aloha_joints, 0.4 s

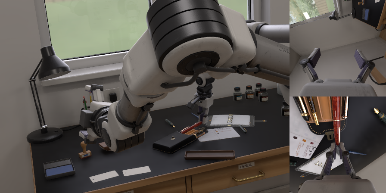R joints 93 31 49 -14 -30 87, 641 -601 36, 16 -21 -97, 94 -26 22, 9. L joints 150 59 124 104 -38 -112, 576 319 395, 82 -57 -7, 11 27 -96, 96. Torso joints 705. Camera -8 1068 691, 47 -84 -28, -88 -47 -9
[2.611, 1.036, 2.161, 1.817, -0.669, -1.963, 1.00, 1.626, 0.536, 0.855, -0.240, -0.523, 1.516, 0.09, 0.705]

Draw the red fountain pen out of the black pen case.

[2.362, 0.714, 2.110, 1.883, -0.998, -2.389, 0.90, 1.830, 0.541, 1.037, -0.395, -0.572, 1.591, 0.00, 0.705]
